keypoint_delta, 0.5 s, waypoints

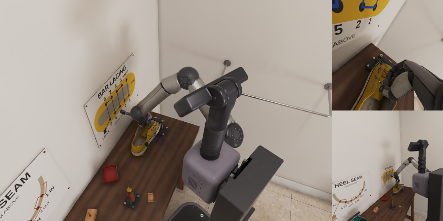R -124 970 810, -20 98 -3, 51 13 85, 2, tips 15 29 89, 15 51 91, 5 37 61, -8 34 55. Base. Camera 1098, 0 73 69, 100 0 0

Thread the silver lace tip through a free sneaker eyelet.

R473497502529505491536503498t500497502i500501501m500500502r500500501 B500500500
